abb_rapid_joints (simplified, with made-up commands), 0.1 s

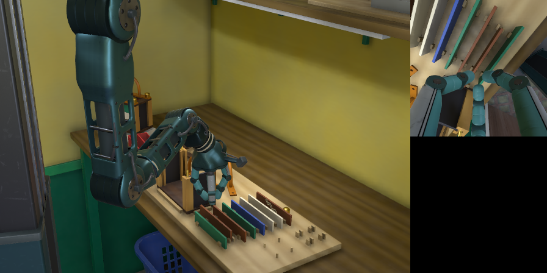R joints -51 -6 112 -22 -68 -148, 321 232 112, 6 2 -100, -93 -35 -6, 16, tips 0 -17 153, 14 8 152, -14 8 152. Torso joints 789. Base. Camera 69 -985 813, 18 90 -39, 98 -19 -1
MoveAbsJ [-51.2,-6.1,112.0,-22.0,-68.3,-148.4], v10, fine, tool0;
g_MoveTo 15.6;
Set_thumb [0.0,-16.5,152.5];
Set_index [13.8,7.9,152.2];
Set_middle [-13.7,7.9,152.1];
Set_torso [789.3];
Set_base [0.0,0.0,0.0];

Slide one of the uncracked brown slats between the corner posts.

MoveAbsJ [-49.9,-7.5,106.7,-23.1,-61.7,-145.9], v300, fine, tool0;
g_MoveTo 15.5;
Set_thumb [0.0,-16.2,152.1];
Set_index [14.2,7.9,152.3];
Set_middle [-14.2,7.9,152.3];
